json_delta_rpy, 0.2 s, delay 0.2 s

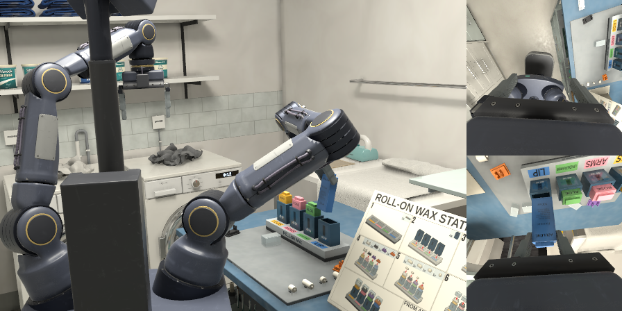R 341 -565 245, 16 -51 -85, 96 29 0, 47. L 374 -55 457, 0 0 -100, 0 -100 0, 110. Base. Camera -1096 -148 622, 98 -10 -20, -11 -99 -4

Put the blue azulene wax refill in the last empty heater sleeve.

{"right": {"position": {"x": 0.5, "y": 0.4, "z": -5.4}, "rotation": {"roll": 0.0, "pitch": -0.2, "yaw": 0.1}, "grip": 0.38}, "left": {"position": {"x": 0.1, "y": 0.4, "z": 0.0}}}
